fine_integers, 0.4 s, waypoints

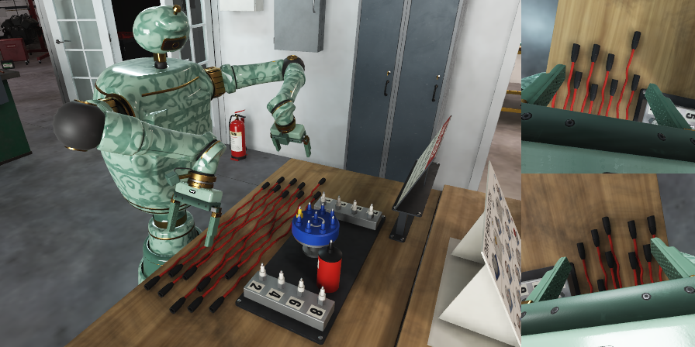R 377 -297 176, -1 -46 -89, -100 2 1, 110. L 388 272 180, 1 45 -89, 100 0 1, 110. Base. Camera 897 -833 709, -45 77 -46, 87 50 -2
37719,-29682,17573,19362,-19714,4616,11000,38779,27158,17978,-19685,-19638,-4766,11000,0,0,0

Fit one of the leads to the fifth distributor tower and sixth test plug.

41505,-30915,12159,18853,-19335,5172,5494,42954,27623,12946,-19767,-19014,-5619,5733,-4,13,4
